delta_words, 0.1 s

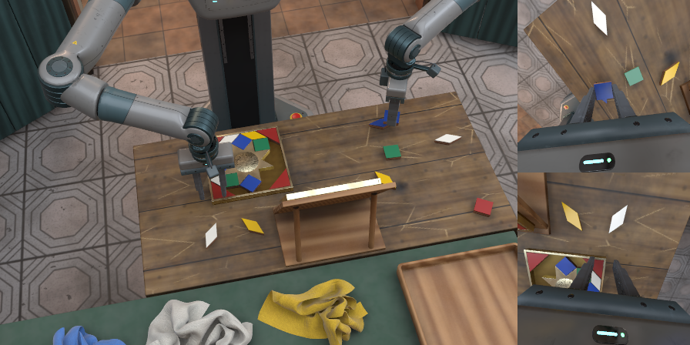R -190 1417 979, 0 100 0, -99 0 -14, 45. L 291 1408 1209, 1 100 0, -22 0 -98, 40. Base. Camera 1471, -4 81 59, 100 5 0

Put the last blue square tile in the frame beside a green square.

R left 1 up 1 near 23 tipaway 0 L left 69 up 3 near 21 cw 5 tipleft 1 close 4 B500500500
